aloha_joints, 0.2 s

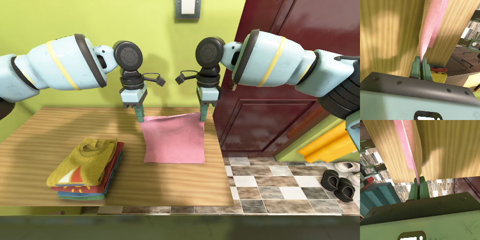R joints 123 22 -92 87 109 -97 -24, 489 -83 177, -21 0 -98, 98 0 -21, 3. L joints 124 31 -94 91 108 -97 -29, 492 145 169, -21 1 -98, -98 0 21, 4. Torso joints 421. Base. Head 0 48. Camera 185 0 497, 67 0 -74, 0 -100 0
[2.161, 0.536, -1.641, 1.594, 1.885, -1.685, -0.504, 0.04, 2.155, 0.382, -1.607, 1.517, 1.897, -1.688, -0.427, 0.03, 0.421, 0.000, 0.000, 0.000, 0.000, 0.836]

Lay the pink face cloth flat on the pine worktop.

[2.146, 0.498, -1.670, 1.499, 1.880, -1.674, -0.568, 0.04, 2.128, 0.352, -1.616, 1.420, 1.878, -1.693, -0.496, 0.00, 0.418, 0.000, 0.000, 0.000, 0.000, 0.834]
